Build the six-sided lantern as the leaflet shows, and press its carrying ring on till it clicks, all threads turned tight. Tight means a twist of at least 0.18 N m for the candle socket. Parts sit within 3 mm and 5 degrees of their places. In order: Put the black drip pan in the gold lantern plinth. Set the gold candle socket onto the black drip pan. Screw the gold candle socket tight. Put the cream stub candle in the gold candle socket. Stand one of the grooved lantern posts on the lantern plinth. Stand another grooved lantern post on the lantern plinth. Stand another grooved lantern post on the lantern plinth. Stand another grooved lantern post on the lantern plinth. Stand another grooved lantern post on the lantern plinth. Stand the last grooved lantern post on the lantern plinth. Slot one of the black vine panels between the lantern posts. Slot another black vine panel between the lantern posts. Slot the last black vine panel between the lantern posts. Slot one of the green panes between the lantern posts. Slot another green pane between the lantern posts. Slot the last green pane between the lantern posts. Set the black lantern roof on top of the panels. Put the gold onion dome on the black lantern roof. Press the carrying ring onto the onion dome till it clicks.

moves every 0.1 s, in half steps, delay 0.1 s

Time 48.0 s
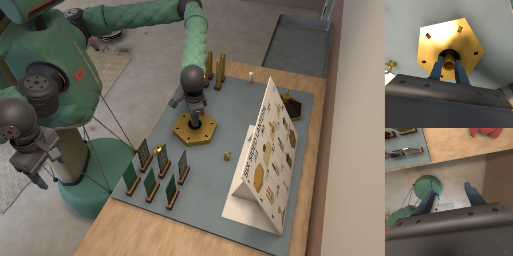C549 R401664352500600500470500405072e281644333 L494714442501600500492500600028e489658568

L498494502500608500500e502516492
L498494502500608500500
L498494502500608500500e501510486
L498494502500606500500
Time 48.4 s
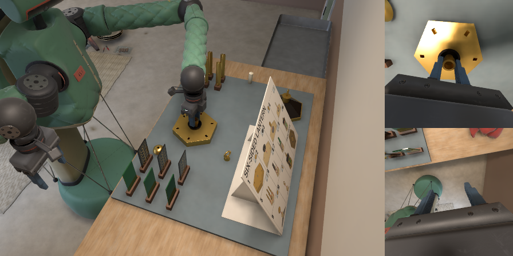C549 R401664352500600500470500405072e281644333 L494714442500600499566500575028e490661568

R498496502 L498494502500600500500
L498494502500564500500
hold
hold
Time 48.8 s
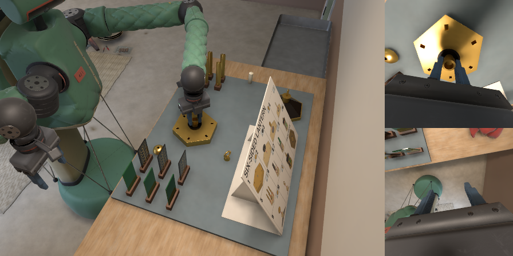C549 R401664352500600500470500405072e281644333 L494714442500600499593500536028e490663568

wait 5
L498492502500500500512
hold
hold
hold
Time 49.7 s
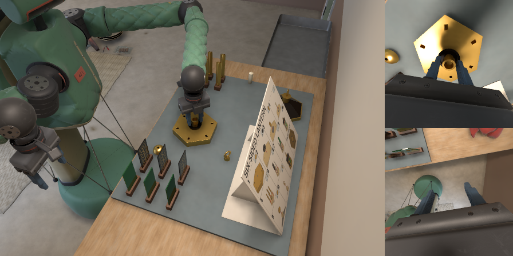C549 R401664352500600500470500405072e281644333 L494714442500600499593500536040e490663568

L498500502500476500500e500496492
L498498502500434500500
L500496502500404500500e499488488
L498498502500394500500
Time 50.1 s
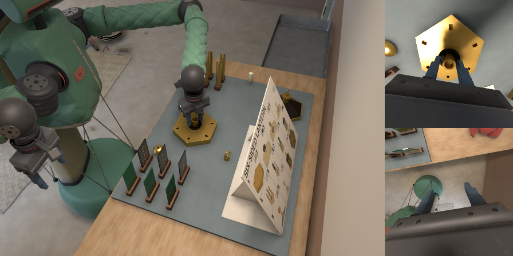C549 R401664352500600500470500405072e281644333 L494714441500600499578500563040e490661568

L498496502500392500500
L498496502500396500500e499488488
L498498502500394500500
L498496502500396500500
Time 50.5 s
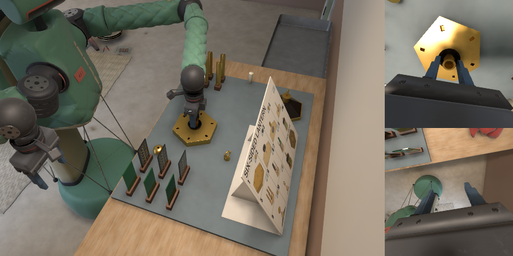C549 R401664352500600500470500405072e281645333 L494714441500600500509500600040e489658568

L498496502500394500500e499486490
L498498502500394500500
L498496502500394500500
L498498502500394500500e499486490
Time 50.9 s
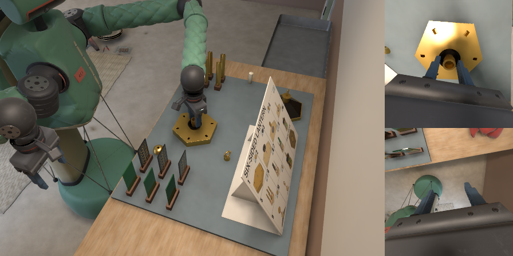C549 R401664352500600500470500405072e281644333 L494714441500600500435500576040e489656568

L498496502500392500500
L498496502500392500500
L498498502500394500500e499490490
L500496502500396500500
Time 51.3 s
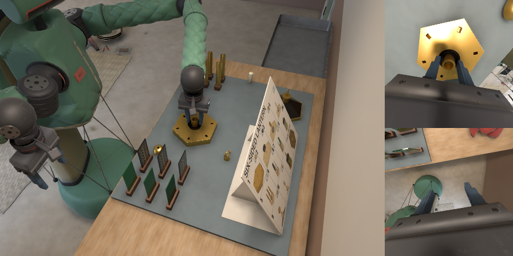C549 R401664352500600500470500405072e281644333 L494714441500600500400500507040e488652568

L498496502500392500500e497480490
L498498502500394500500
L498496502500394500500e497482490
L498496502500394500500
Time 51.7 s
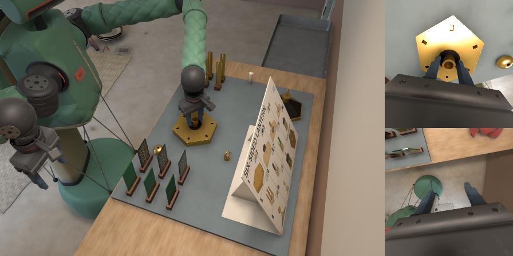C549 R401664352500600500470500405072e281644333 L494714441500600501426500433040e488647567

L498496502500392500500e495476490
L498496502500396500500
L498496502500396500500
L498498502500394498500e495478488
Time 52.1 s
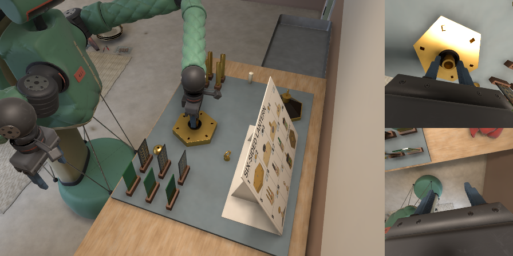C549 R401664352500600500470500405072e281644333 L494714441499600500496500400040e486641567

L498498502500392498500
L498496502500394500500e493474488
L498496502498394500500
L498496502498394500500e491470486
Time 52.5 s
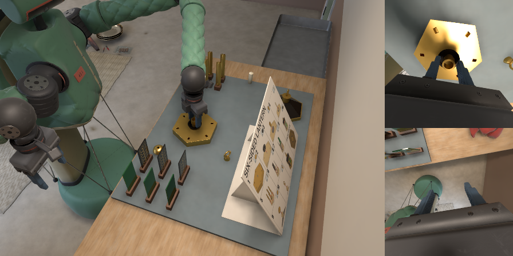C549 R401664352500600500470500405072e281644333 L494714441500600500569500427040e484635566

L498496502500418500500
L498496502500462500500
L498498502500490500500
hold
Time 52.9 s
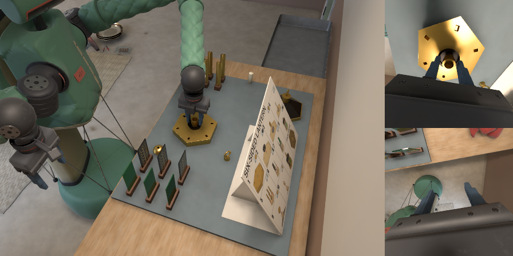C549 R401664352500600500470500405072e281644333 L494714441499600500595500467040e483631565

L500496502500500500460
hold
hold
hold
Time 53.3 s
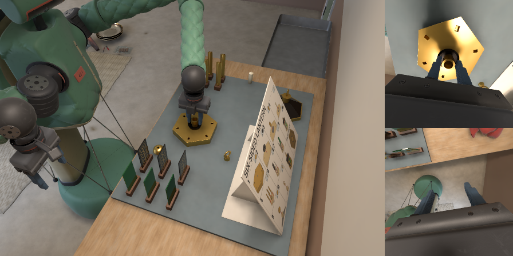C549 R401664352500600500470500405072e281644333 L494714441499600500595501468028e483631565

hold
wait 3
L498496502500546500500
L498496502498592500500e512536499
L498496502498610500500
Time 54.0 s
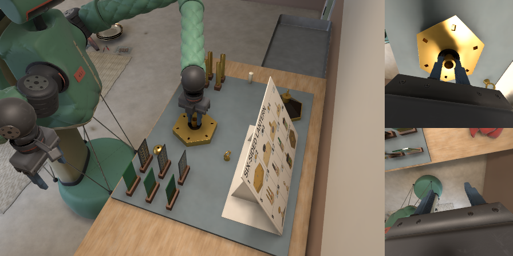C549 R401664352500600500470500405072e281644333 L494714442499600500579501438028e484634566

L498496502500610500500
L498496502500612500500e510538495
L498496502500610500500
L498496502500610500500e508534494
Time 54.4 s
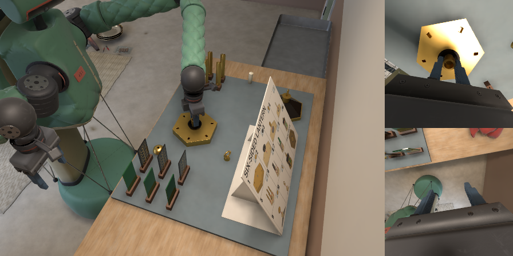C549 R401664352500600500470500405072e281644333 L494714442500600500508500400028e486641567

L500496502500608500500
L500496502500610500500e506530492
L500496502500610500500
L500496500500608500500e504524490
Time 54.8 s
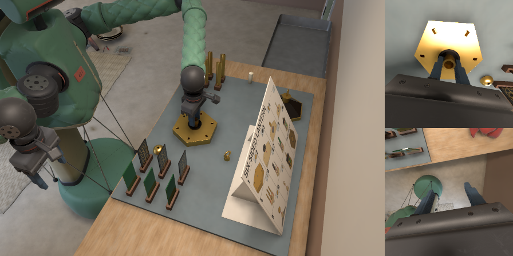C549 R401664352500600500470500405072e281644333 L494714442500600500433500426028e488647568

L498496500500610500500
L498496500500612500500e504524490
L498496500500610500500
L498496500500608500500e504524492
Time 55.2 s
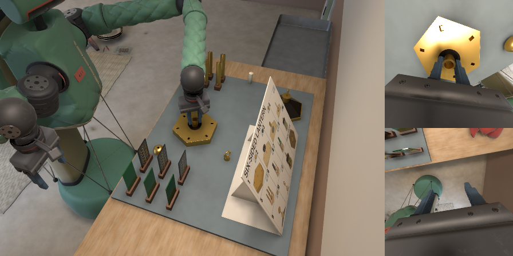C549 R401664352500600500470500405072e281644333 L494714442500600500400500498028e488652568

L498496500500610500500
L498496502500608500500e502518492
L500496504500604500500
L500496502500568500500
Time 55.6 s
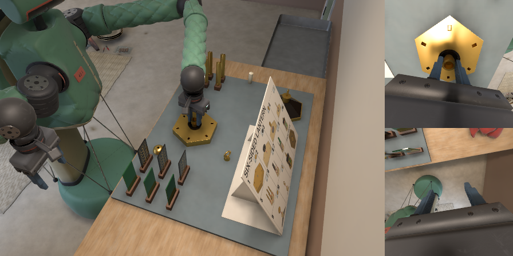C549 R401664352500600500470500405072e281644333 L494714442500600500428500569029e489655568

L498496502500526500500
hold
hold
L498496502500542500500
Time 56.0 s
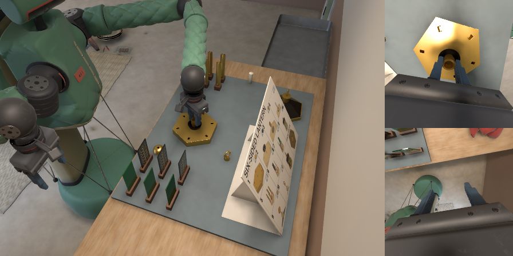C549 R401664352500600500470500405072e281644333 L494714442500600500436500577028e489656568

L498496502500584500500e502514492
L498498502500602500500
L498498502500604500500e502518492
L498498502500604500500
